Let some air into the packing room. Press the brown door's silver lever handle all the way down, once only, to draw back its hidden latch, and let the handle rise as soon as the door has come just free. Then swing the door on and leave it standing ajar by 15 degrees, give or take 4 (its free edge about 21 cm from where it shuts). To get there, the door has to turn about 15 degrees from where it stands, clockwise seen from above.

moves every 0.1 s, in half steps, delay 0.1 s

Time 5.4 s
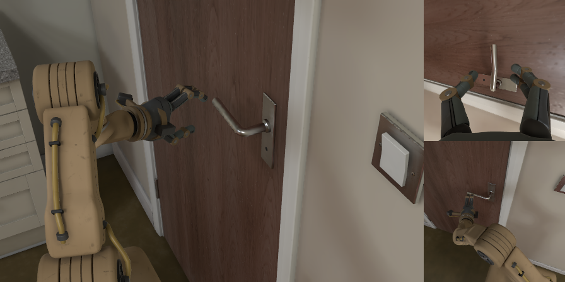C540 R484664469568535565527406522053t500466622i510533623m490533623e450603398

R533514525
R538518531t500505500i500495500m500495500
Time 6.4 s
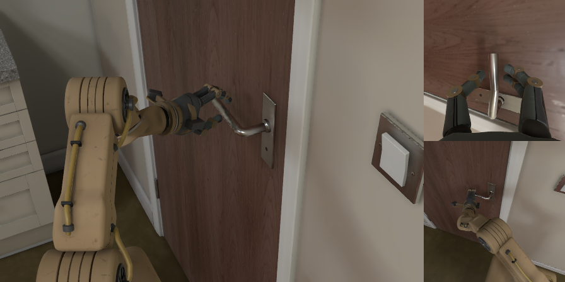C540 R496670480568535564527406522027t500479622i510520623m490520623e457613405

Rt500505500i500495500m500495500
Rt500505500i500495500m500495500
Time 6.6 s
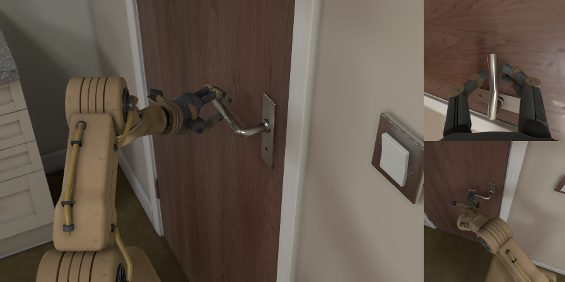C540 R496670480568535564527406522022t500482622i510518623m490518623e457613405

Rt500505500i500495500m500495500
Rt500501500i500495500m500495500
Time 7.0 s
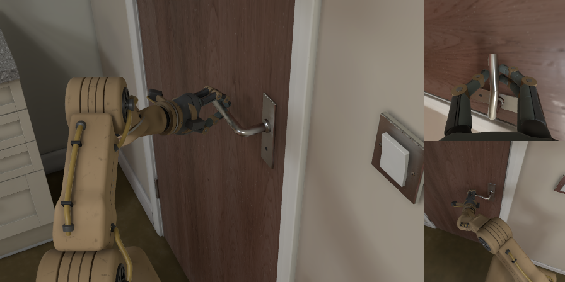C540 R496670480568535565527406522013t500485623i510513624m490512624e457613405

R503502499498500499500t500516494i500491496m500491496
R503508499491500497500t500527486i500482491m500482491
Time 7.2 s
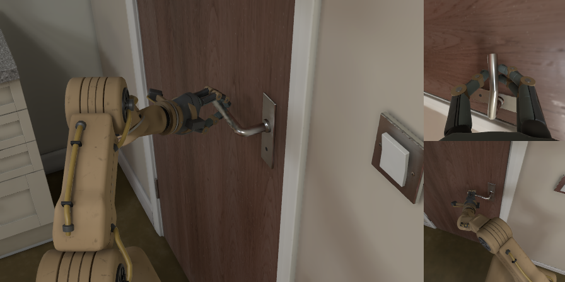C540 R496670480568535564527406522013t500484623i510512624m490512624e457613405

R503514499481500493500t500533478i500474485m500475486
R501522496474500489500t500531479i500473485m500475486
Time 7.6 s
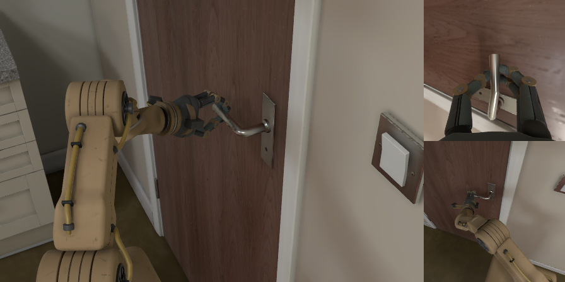C540 R496674480571539559521409536009t500489621i510513623m490511623e456615406

R505528491463500484500t500529481
R506528489463500484500
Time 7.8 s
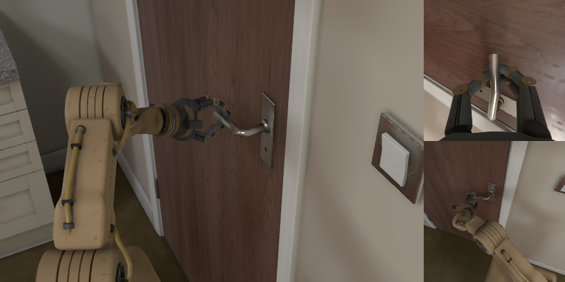C540 R497677479573543553515414548009t500489621i510513623m490511623e456618407

R509528488465500485500
R509526486465500485500
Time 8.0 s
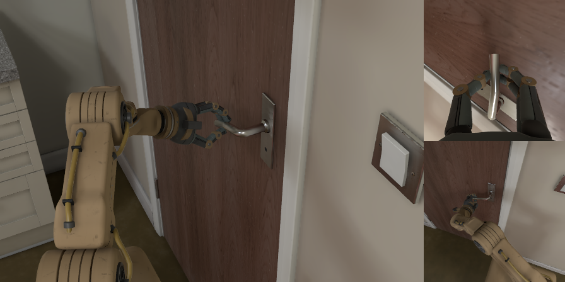C540 R497680478576545547510420559009t500489621i510513623m490511623e455621408

R510526484465502485500
R507522486471502487500
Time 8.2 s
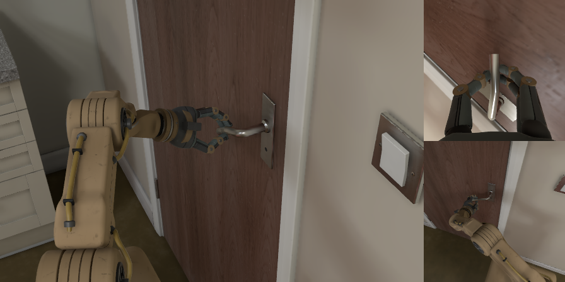C540 R498683477578546542506428569009t500489621i510513623m490511623e455625409

R507516488478500490500
R503510491487500495500
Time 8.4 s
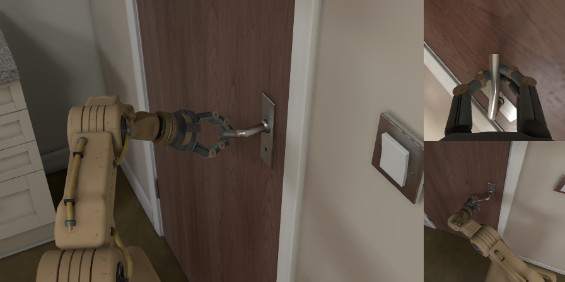C540 R498685476581546537503435576009t500489621i510513623m490511623e454628410

R501506492
R493504491498504499500
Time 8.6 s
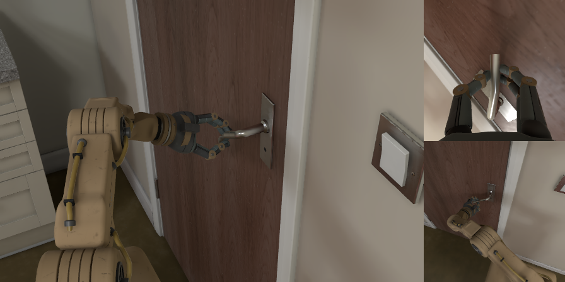C540 R498685475581546535501438578009t500489621i510514623m490511623e454629410

R487504489500506500500i500470484m500474485
R484502490504504501500
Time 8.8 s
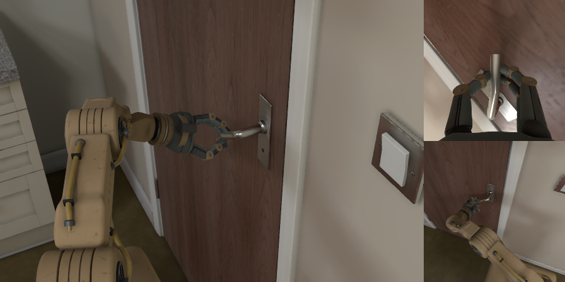C540 R496685475582546534502438578009t500489621i510514623m490511623e453629410

R484500492507504505500
R486492497514504507500
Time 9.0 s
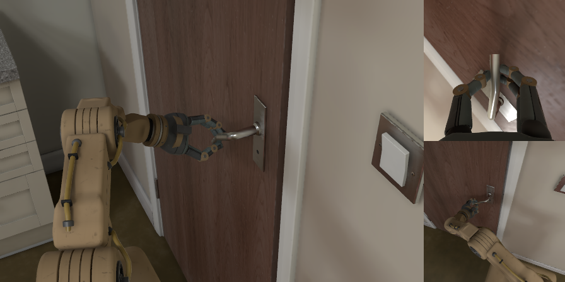C540 R494685474582546534504436577009t500489621i510513623m490511623e452629410

R488484504524502511500
R493480508531502514500
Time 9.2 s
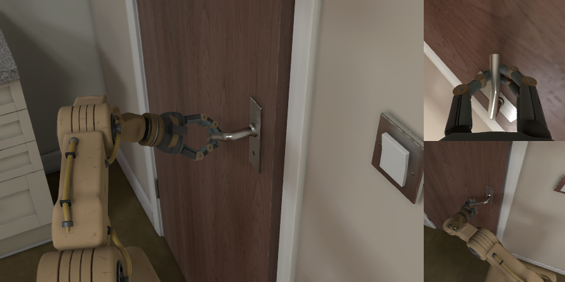C540 R492684474581546537507431572009t500489621i510513623m490511623e451628410

R495476507535502515500
R495476507535502515500
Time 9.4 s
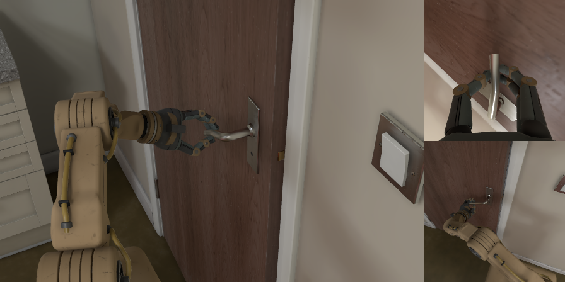C540 R491681476578546542511423563009t500489621i510513623m490511623e451624409

R496474505537502516500
R497472503538502514500
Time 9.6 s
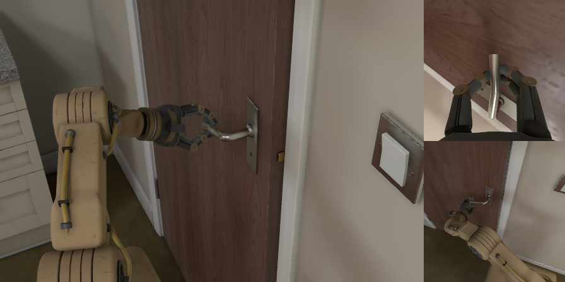C540 R490679477576544547515417553009t500489621i510513623m490511623e451621408

R497472501536502513500
R494474498533502514500
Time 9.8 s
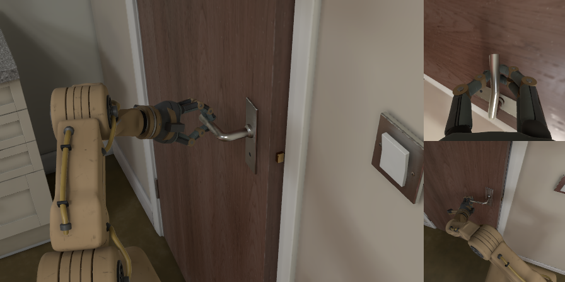C540 R489675477574541553520411541009t500489621i510513623m490511623e451618407

R489476496529502513500
R479482492521504508500
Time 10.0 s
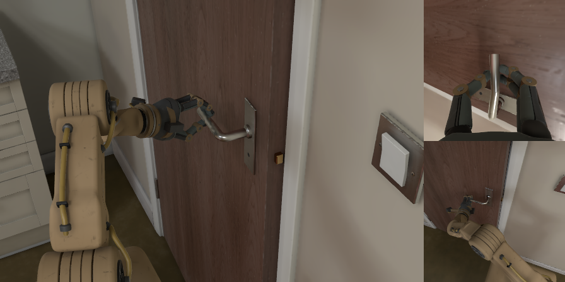C540 R488673477572538557525408530009t500489621i510513623m490511623e451615405

R470490489511506504500
R460496488506508502500
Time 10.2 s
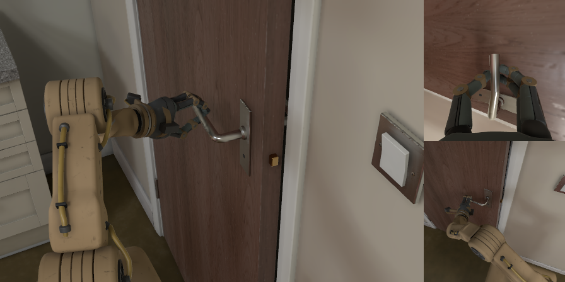C540 R486671477573536559528407523009t500489621i510513623m490511623e450614405

R450498486502510501500
R442498485500512500500
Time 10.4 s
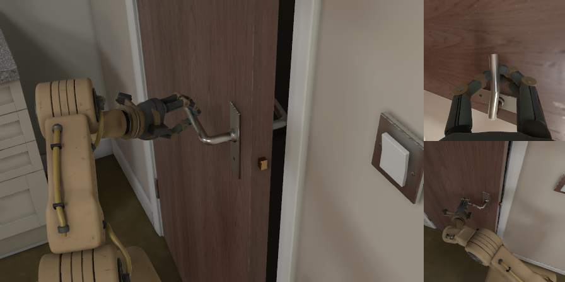C540 R481671475574535557529407521009t500489621i510513623m490511623e447614404

R435498485500512500500
R435498487500510500500
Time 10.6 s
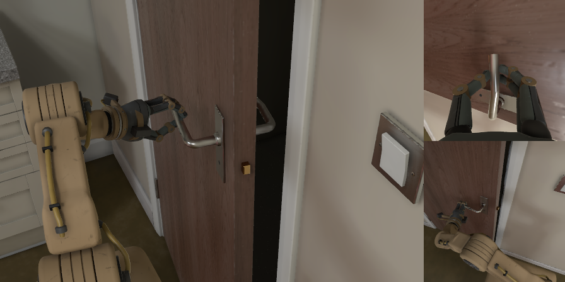C540 R474671474577535553530406519009t500488622i510512623m490511623e443615404

R438498490500510500500
R445498493500510500500
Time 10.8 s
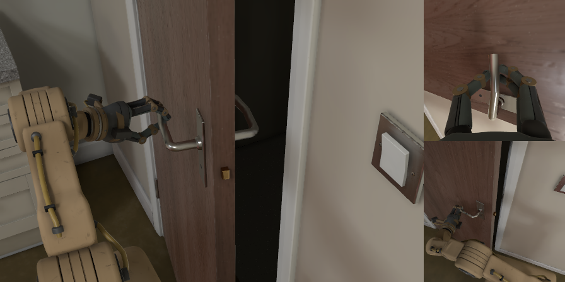C540 R466671472579535550530406518009t500488622i510512623m490510623e438617404

R453500494499510502500
R465500496499508502500
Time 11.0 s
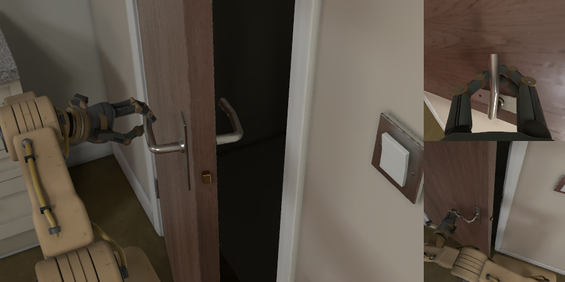C540 R460671472581535547531406517009t500488622i510512623m490510623e434621404

R475500497500504500500
R488500498500502500500
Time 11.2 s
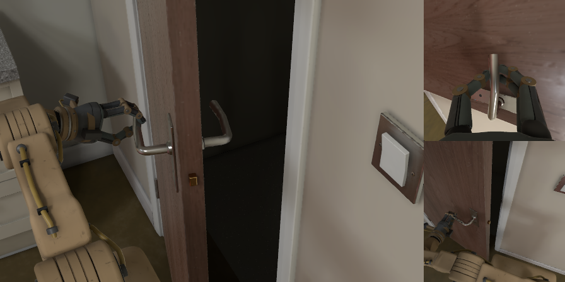C540 R456671471582536545532407516009t500488622i510512623m490510623e431624403

R496500499500502500500
hold
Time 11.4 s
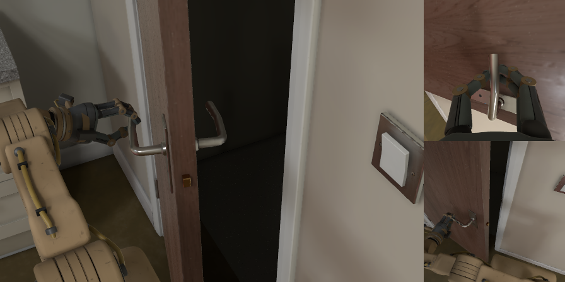C540 R454671471582536544532407516009t500488622i510512623m490510623e430625403

hold
R503500499t500523488i500479490m500480490
R501498498t500508497i500492497m500493497
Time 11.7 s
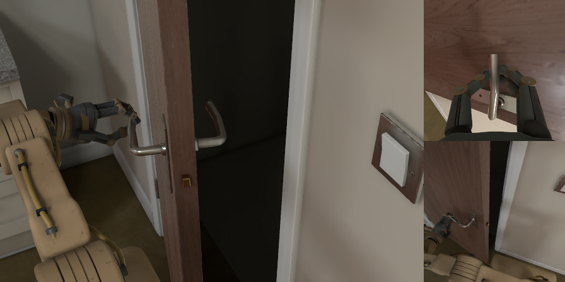C540 R454671471582535544532406516009t500488622i510512623m490510623e430626403

R496496494t500499500i500501500m500501500
R491494490t500499500m500501500
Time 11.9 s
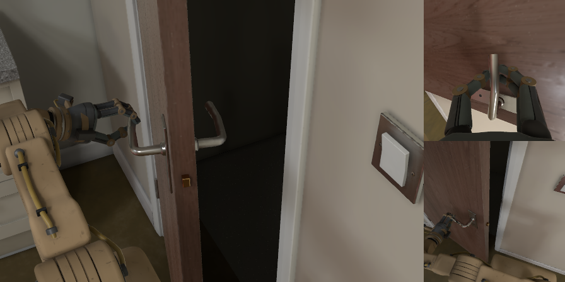C540 R454671471582535544532406516010t500487622i510512623m490511623e430626403

R478490484t500499500i500502500m500502500
R467486475t500499499i500502500m500502500
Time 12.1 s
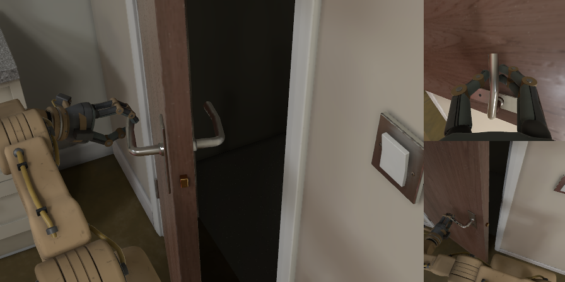C540 R453670471582535544532407516013t500485622i510513623m490512623e429626403

R456484469t500496499i500506500m500506499
R449484464t500489500i500511500m500512500
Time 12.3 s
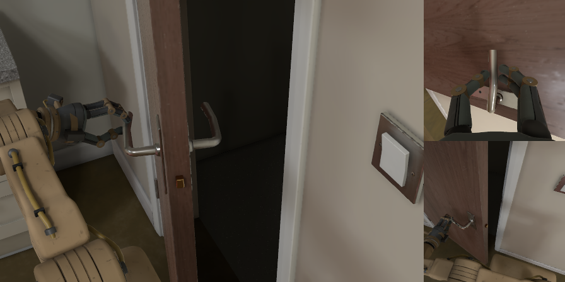C540 R449669468582535544532406516014t500485622i510514623m490513623e427625401

R449486464t500485500i500515500m500516500
R457490467
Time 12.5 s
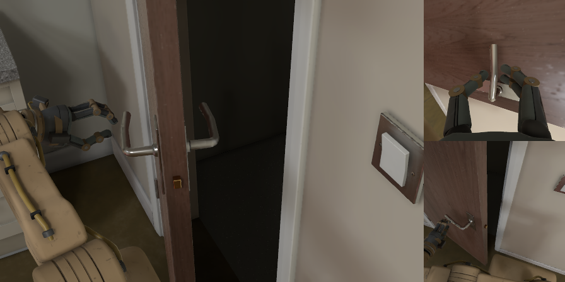C540 R443667464582535544532406516022t500481622i510518623m490517623e424624399

R473496475
R487498484
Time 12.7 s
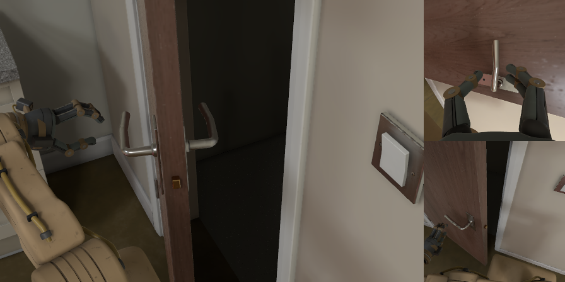C540 R437666461582535544532406516040t500472622i510527623m490527623e421623397

R496498492
hold
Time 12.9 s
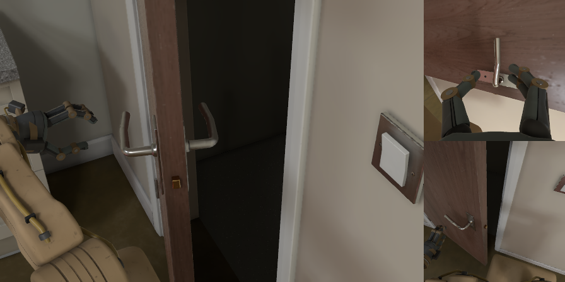C540 R435666459582535544532406516046t500469622i510530623m490529623e420624396

R503500497
hold
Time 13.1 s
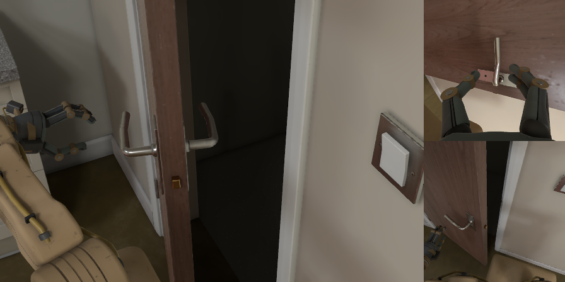C540 R435666459582535544532406516046t500469622i510530623m490530623e420624396

hold
hold
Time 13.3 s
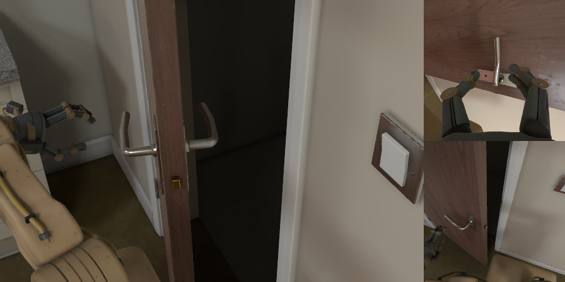C540 R435666459582535544532406516046t500469622i510530623m490530623e420624396

hold
hold
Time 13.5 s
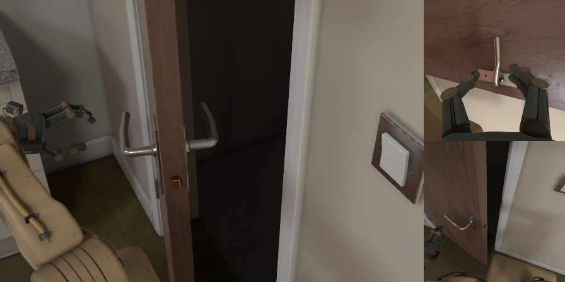C540 R435666459582535544532406516046t500469622i510530623m490530623e420624396

hold
hold
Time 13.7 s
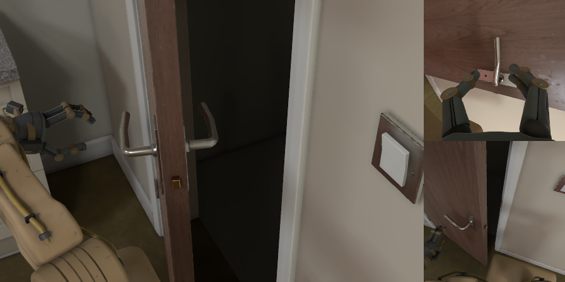C540 R435666459582535544532406516046t500469622i510530623m490530623e420624396

done
